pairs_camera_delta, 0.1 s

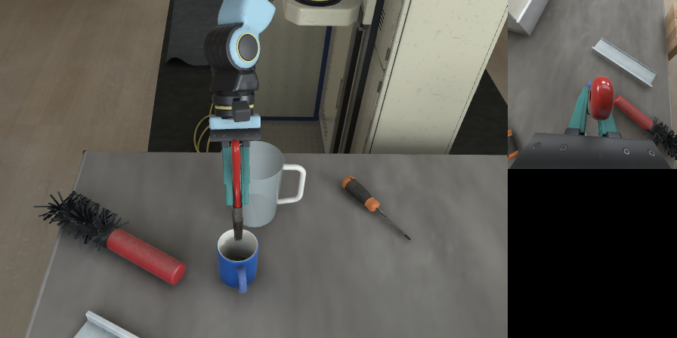R -28 47 835, 2 98 21, -100 4 -6, 14. Camera 866, 3 -70 -71

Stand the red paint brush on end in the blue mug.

position x=-3 y=+9 z=+6 rotation rx=+0.1 ry=+2.4 rz=+2.9 grip=-14
